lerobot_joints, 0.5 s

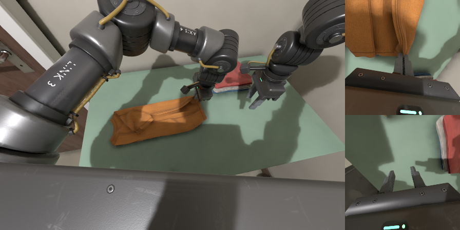R joints 123 40 -121 127 -69 15 -98, 435 -281 132, 0 0 -100, 100 0 0, 43. L joints 102 -19 -111 78 -74 1 112, 517 -90 49, 28 7 -96, 93 24 29, 3. Torso joints 629. Base. Camera 118 3 530, 51 3 -86, 5 -100 0
{"right_j1.pos": 123.3, "right_j2.pos": 40.4, "right_j3.pos": -121.0, "right_j4.pos": 126.6, "right_j5.pos": -68.7, "right_j6.pos": 15.1, "right_j7.pos": -97.6, "right_grip.pos": 39, "left_j1.pos": 102.3, "left_j2.pos": -18.8, "left_j3.pos": -110.9, "left_j4.pos": 78.3, "left_j5.pos": -74.0, "left_j6.pos": 0.9, "left_j7.pos": 112.0, "left_grip.pos": 2, "t1.pos": 629.5, "forward.pos": 0.0, "left.pos": 0.0, "turn_left.pos": 0.0}

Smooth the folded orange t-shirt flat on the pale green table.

{"right_j1.pos": 123.4, "right_j2.pos": 40.4, "right_j3.pos": -121.0, "right_j4.pos": 126.7, "right_j5.pos": -68.8, "right_j6.pos": 15.2, "right_j7.pos": -97.6, "right_grip.pos": 39, "left_j1.pos": 102.2, "left_j2.pos": -23.1, "left_j3.pos": -114.1, "left_j4.pos": 83.4, "left_j5.pos": -74.9, "left_j6.pos": -6.0, "left_j7.pos": 121.4, "left_grip.pos": 1, "t1.pos": 628.4, "forward.pos": 0.0, "left.pos": 0.0, "turn_left.pos": 0.0}
